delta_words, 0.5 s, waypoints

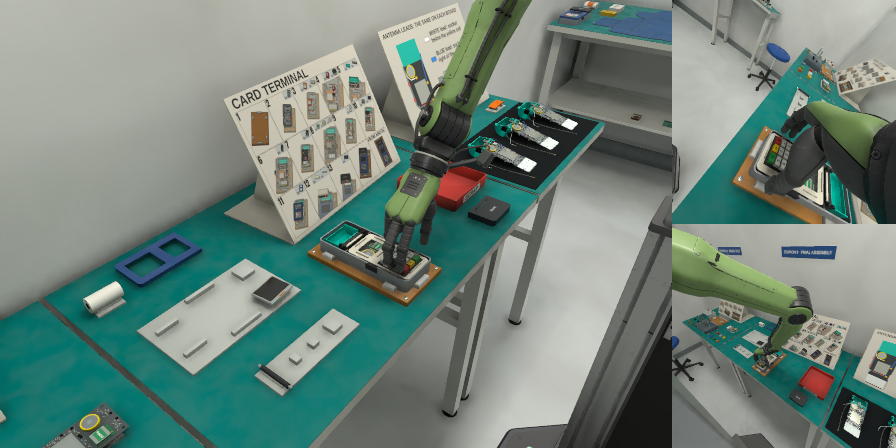R 131 562 729, 0 100 -2, -62 -2 -78, 78, tips 15 0 125, 24 93 126, 6 93 125, -10 40 66. Base. Camera 1443, 0 57 82, 100 0 0

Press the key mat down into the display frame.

R down 6 tipaway 0 close 1t500500500i500500500m500500500r500500499 B500500500
